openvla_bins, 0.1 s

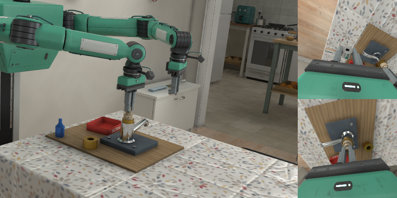R -74 31 1517, -10 96 26, -57 16 -81, 9. L 107 -37 1689, -10 96 26, -35 22 -91, 33. Base. Camera 595, 10 -96 -26

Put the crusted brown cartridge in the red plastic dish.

128 125 127 128 128 128 0 128 128 128 128 128 128 0 128 128 128
